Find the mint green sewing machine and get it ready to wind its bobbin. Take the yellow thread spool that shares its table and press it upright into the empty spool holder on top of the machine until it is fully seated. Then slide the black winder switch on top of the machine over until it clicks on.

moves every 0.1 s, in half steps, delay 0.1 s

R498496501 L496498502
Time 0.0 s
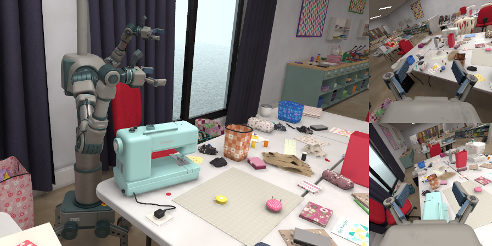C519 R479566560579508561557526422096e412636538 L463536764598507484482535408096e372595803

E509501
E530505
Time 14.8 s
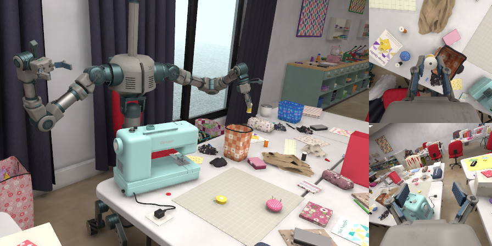C519 R384566542588508453453526416096e337636595 L602620685535593489468501405027e554607753

L438452437498518501500e520418496
L448462451498516501500e515438489
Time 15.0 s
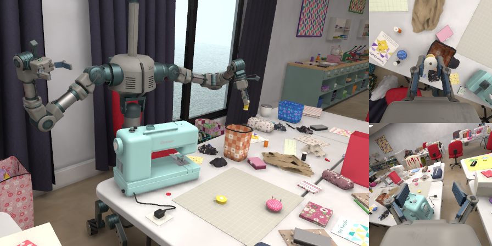C519 R384566542588508453453526416096e337636595 L595614677534593487462501408027e557597752

L455470461497512503500e515490474
L456472458497512503500e521526447
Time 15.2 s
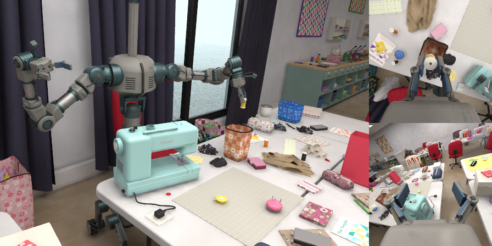C519 R384566542588508453453527416096e337636595 L590610672533593486457501410027e558595750

L444472446498516501500e526540419
L431468436500518500500e526522415
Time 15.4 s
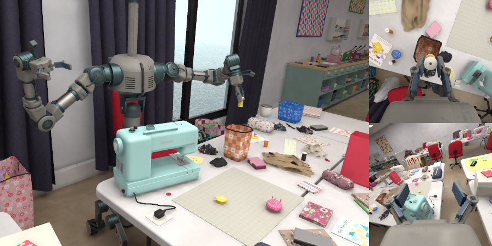C519 R384566542588508453453526416096e337636595 L587609669532593484454500411027e560597746

L422468429500520500500e524490420
L420472430500520500500e521472432
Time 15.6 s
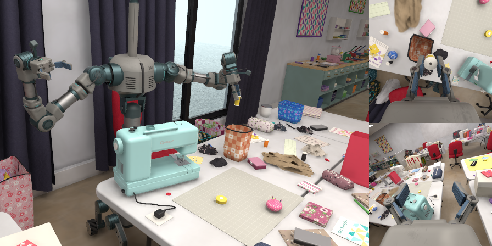C519 R385566542588508453453526416096e337636595 L578605659530593481447500415027e564599733

L419476433498520501500e516470432
L417480433498520501500e513470429
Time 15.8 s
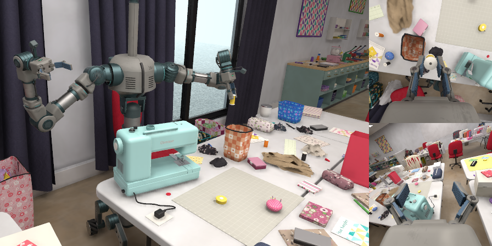C519 R384566542588508453453527416096e337636595 L569602652530593480440501420027e566596726

L416484436499520503500e509474424
L414486437499520503500e505476421
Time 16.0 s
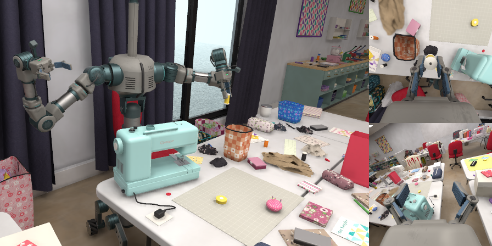C519 R384566542588508453453526416096e337636595 L562600646529593478436501423027e567594722

L412488438499520503500e500480415
L410492439498520501500e495482413
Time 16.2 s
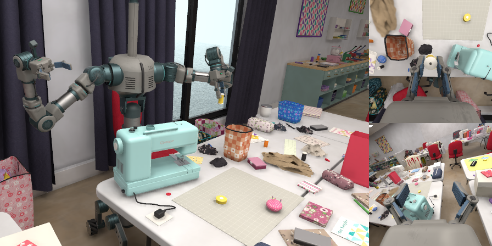C519 R384566542588508453453527416096e337636595 L551599637526593475429501429027e567590708

L410494439498520501500e490484411
L409496441499520503500e485490410
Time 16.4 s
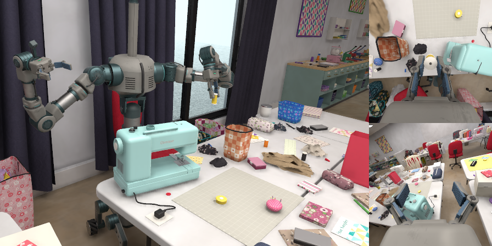C519 R384566542588508453453527416096e337636595 L541598630525593473424501435027e566588698

L408498444499520503500
L408500448498518501500
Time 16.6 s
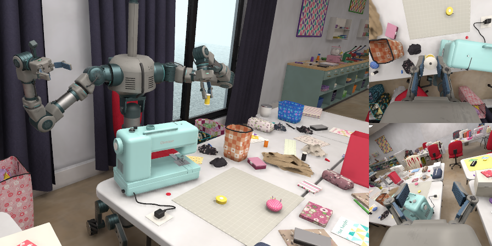C519 R384566542588508453453527416096e336636594 L531598623522593472420501440027e564587688

L409502450498518501500
L407504451499520503500
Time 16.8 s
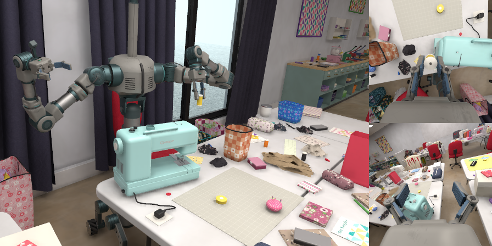C519 R384566542588508453453527416096e336636594 L521598617520593470416501446027e560586678

L407506451499520503500
L406508453498520501500e459482431
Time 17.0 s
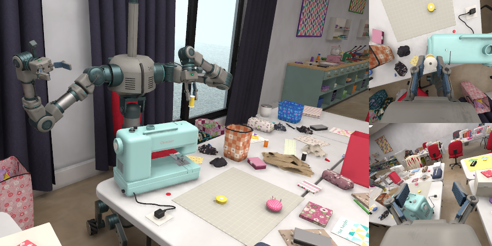C519 R384566542588508453453527416096e336636594 L511599611517594469412501452027e556586669

L405510456498520501500e461452445
L405510456498520501500e460436454
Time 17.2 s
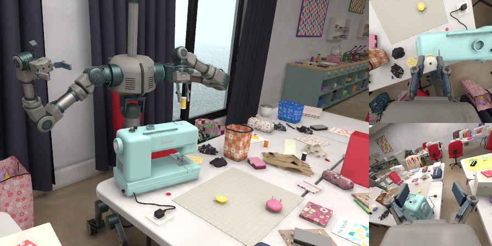C519 R384566542588508453453527416096e337636595 L503600607516593468410501457027e554584665

L406512458499520503500e453442453
L408514459499520503500e447466447
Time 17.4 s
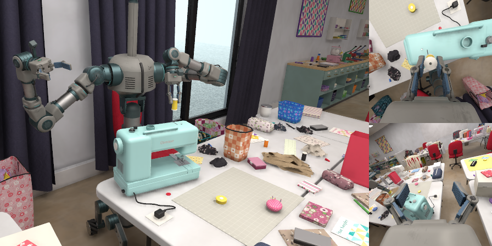C519 R384566542588508453453527416096e337636595 L490602600514593467406502465027e546574657

L416514462497518503500e447492447
L429514467497516503500e452504453
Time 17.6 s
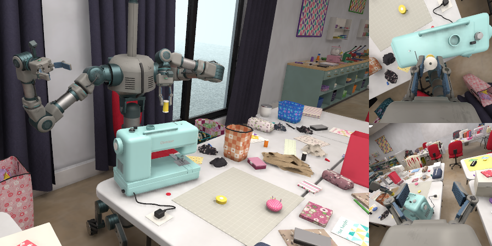C519 R384566542588508453453527416096e337636595 L480604595511593466404501472027e541572651

L446510475499512503500
L462504484498508501500
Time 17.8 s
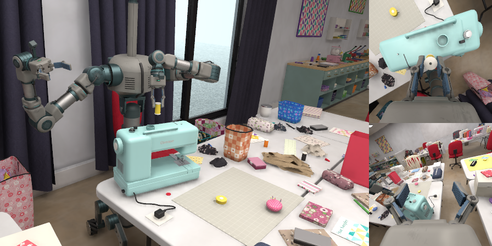C519 R384566542588508453453527416096e337636595 L473605592509593466403501477027e536573647

L482502493498504501500
hold
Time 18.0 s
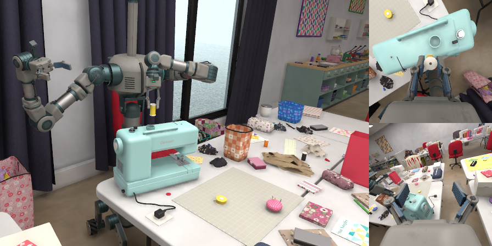C519 R384566542588508453453527416096e337636595 L469606590508593465402501480027e534573646

L502498504
hold
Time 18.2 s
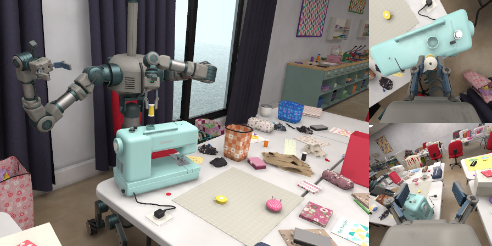C519 R384566542588508453453527416096e337636595 L469606590508593465402500480027e534573646

hold
hold
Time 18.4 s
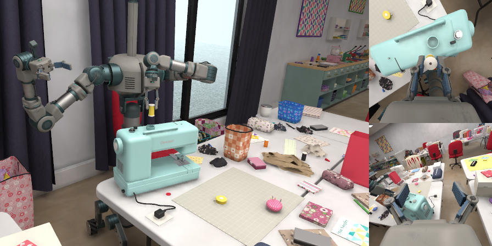C519 R384566542588508453453527416096e337636595 L469606590508593465402500480027e535573646

L502498506
hold
hold
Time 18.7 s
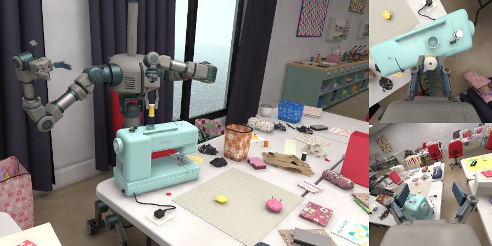C519 R384566542588508453453527416096e337636595 L469606590508593465402500480027e535573646

L502496504
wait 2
L501498493
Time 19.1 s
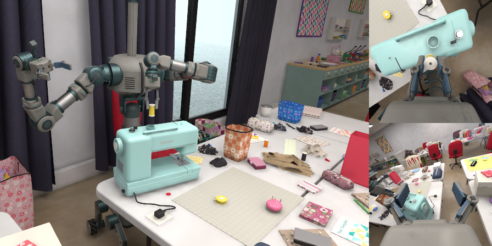C519 R384566542588508453453527416096e337636595 L469606590508593465402500480027e535573646

L501500478496500502500
L501506462494500501500
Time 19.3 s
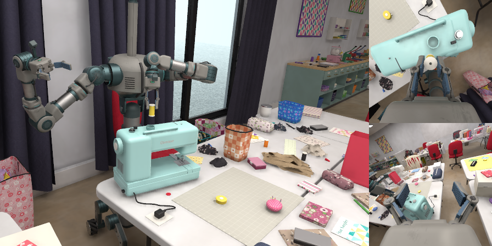C519 R384566542588508453453527416096e337636595 L469606589508593465402500480027e535573646

L501512452493500499500
L501516456493500499500
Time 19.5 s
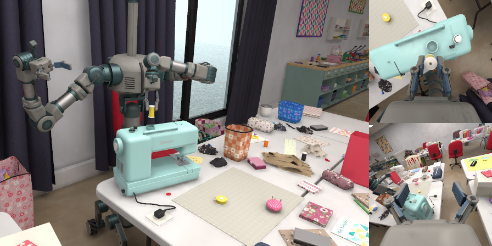C519 R384566542588508453453527416096e337636595 L469607585507593463402500480027e534574645

L502522473494500501500
L502524488
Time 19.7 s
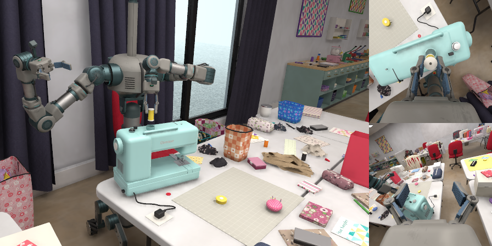C519 R384566542588508453453527416096e337636595 L469610579508592461402500480027e532576643

L501520497
L501510502
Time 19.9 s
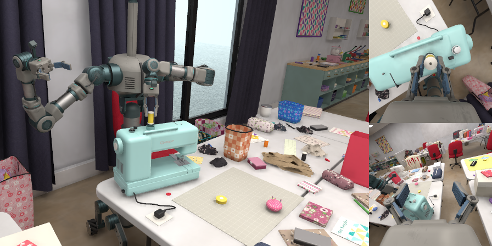C519 R384566542588508453453527416096e337636595 L470613578508591460402499480027e532578643

L502502504
L502498504
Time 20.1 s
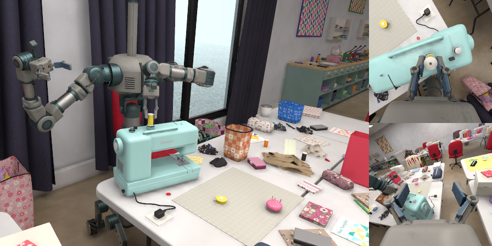C519 R384566542588508453453527416096e337636595 L470614578508591460402499480027e532578643

hold
hold
L500500504
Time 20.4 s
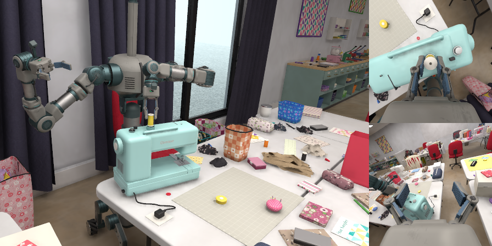C519 R384566542588508453453527416096e337636595 L470614578508591460402499480027e532578643

L501504506
L502506506
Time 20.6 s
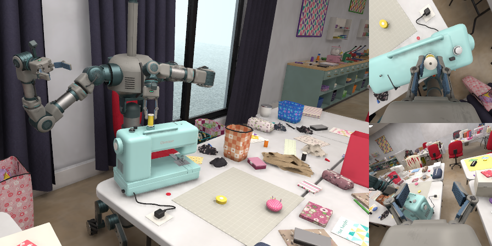C519 R384566542588508453453527416096e337636595 L470615578508591460402499480027e532578643

L502508504
L502510504
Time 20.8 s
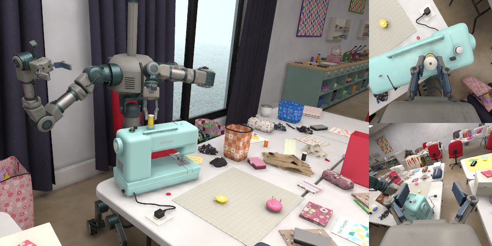C519 R384566542588508453453527416096e337636595 L470616578508591460402499480027e533579643

L500508504
L502508504
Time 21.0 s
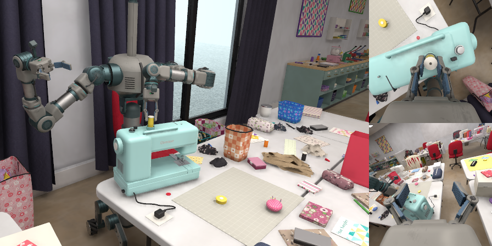C519 R384566542588508453453527416096e337636595 L470618578508591460402499480027e533580643

L501508502
L499508503
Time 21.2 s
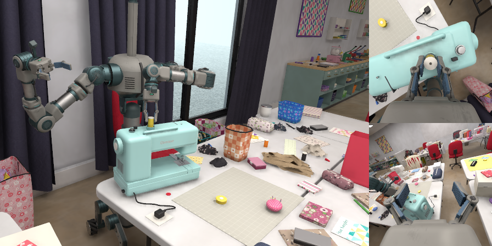C519 R384566542588508453453527416096e337636595 L470618578508591460402499480027e533580643

L500510504
L500514504
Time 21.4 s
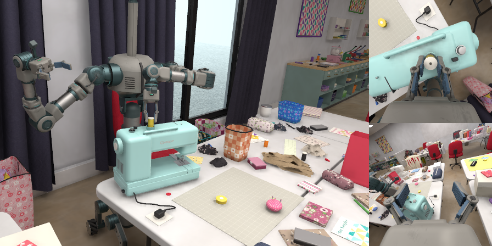C519 R384566542588508453453526416096e337636595 L470619578508591459402499480027e533581643

L501498502
hold
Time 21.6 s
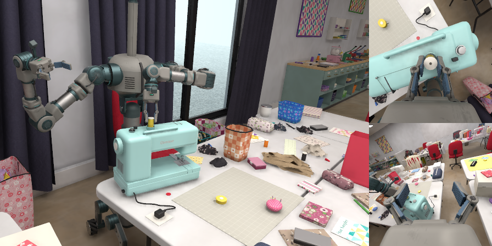C519 R384566542588508453453527416096e337636595 L470619578508591459402499480027e533581644

hold
hold
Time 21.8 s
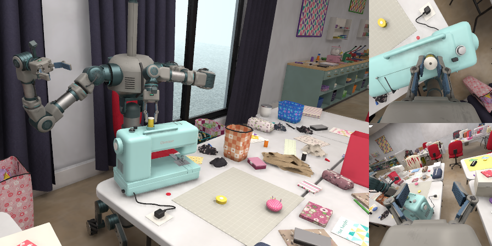C519 R384566542588508453453527416096e337636595 L470619578508591460402499480027e533580643

hold
L500498504
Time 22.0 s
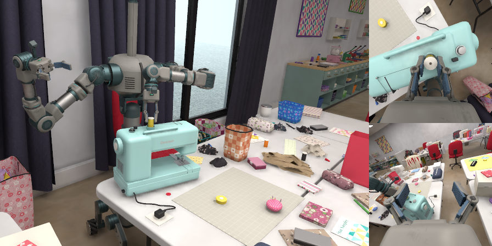C519 R384566542588508453453527416096e337636595 L470619578508591460402499480027e533580643

L500498504500500500521
hold
hold
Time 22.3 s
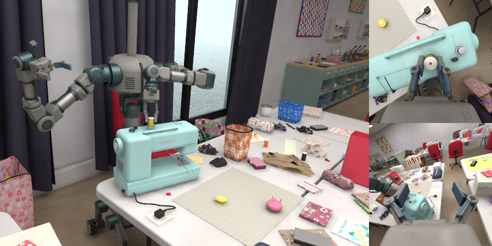C519 R384566542588508453453527416096e337636595 L470619578508591460402499480028e533580643

hold
hold
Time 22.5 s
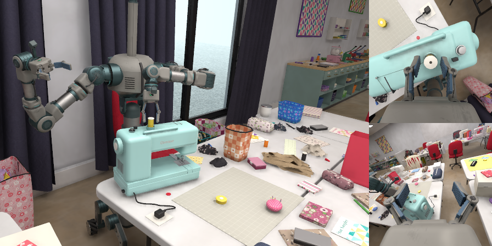C519 R384566542588508453453527416096e337636595 L470619578508591460402499480048e533581643

hold
L500488504
L500470504
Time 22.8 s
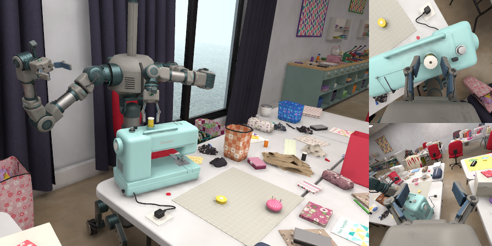C519 R384566542588508453453527416096e337636595 L470619578508591460402499480048e533581643

L495452504
L485442505503498501500
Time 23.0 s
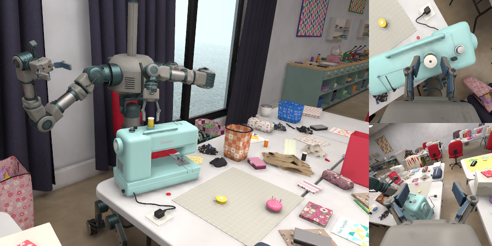C519 R384566542588508453453527416096e337636595 L470615578508591460402499480048e532578643

L466452506507496501500
L443482509510494502500
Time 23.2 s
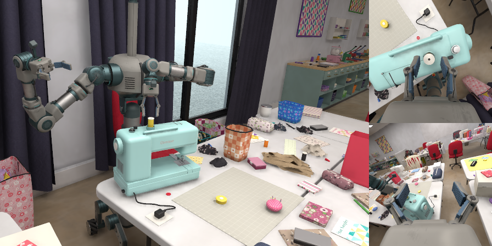C519 R384566542588508453453527416096e337636595 L468610578508592461402499479048e531576643

L435504511512494502500
L441510510509494501500
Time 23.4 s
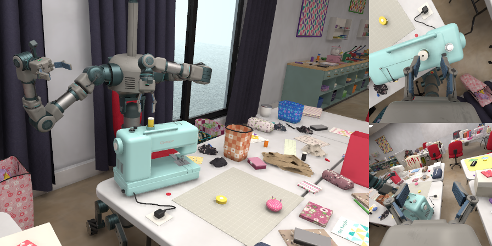C519 R384566542588508453453526416096e337636595 L462608579507593464403499477048e526574640

L452508510507496501500
L465506509507496501500
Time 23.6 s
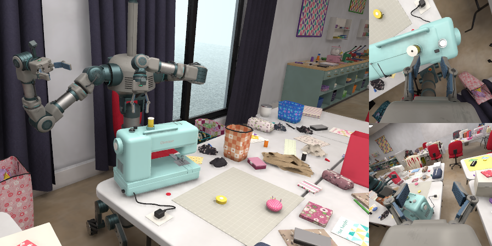C519 R384566542588508453453527416096e337636595 L454610580508595469403500475048e518574635

L477502508
L490500507
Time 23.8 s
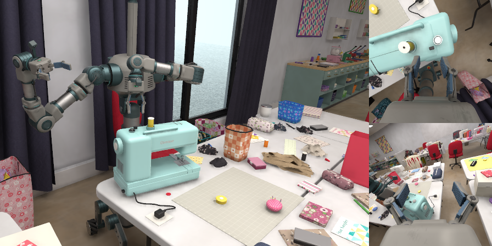C519 R384566542588508453453527416096e337636595 L451611580508596472404500473048e515574634

hold
hold
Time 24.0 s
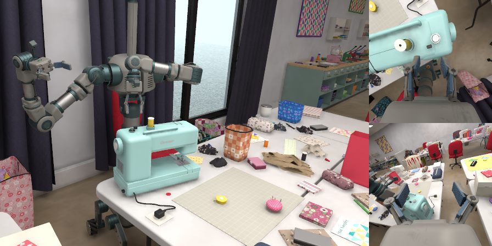C519 R384566542588508453453527416096e337636595 L450611580508596472404500473048e515574634

hold
L500508504500500500460
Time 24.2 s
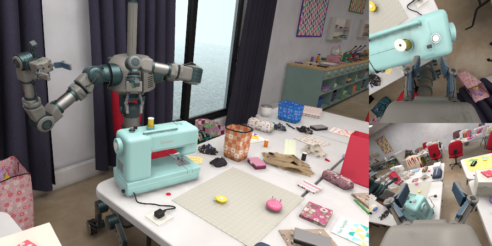C519 R384566542588508453453527416096e337636595 L450611580508596472404500473048e515574634

L500518504500500500460
L499528503500500500460
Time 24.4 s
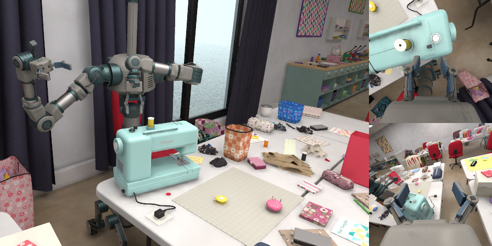C519 R384566542588508453453527416096e337636595 L450612581508596472404500473042e516575634

L501534502500500500466
L502538504
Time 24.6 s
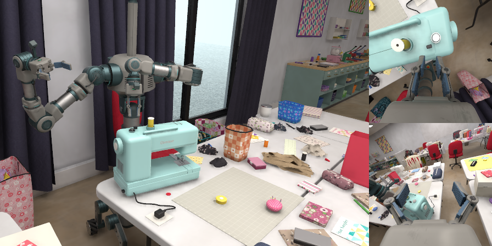C519 R384566542588508453453527416096e337636595 L450615580508596472404500473016e516576634

L502536504
L503528501
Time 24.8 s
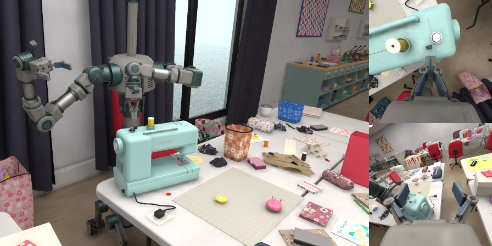C519 R384566542588508453453527416096e337636595 L450620580508596472404500473000e516579634

L504520498
L505510496501498502500
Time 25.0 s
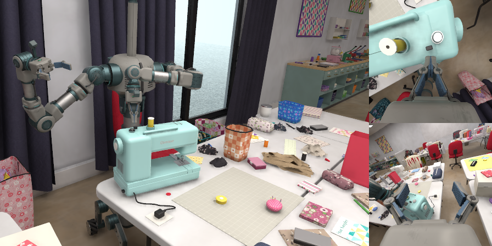C519 R384566542588508453453527416096e337636595 L450624580508596472404500473000e516581634

L506502493
L508498492
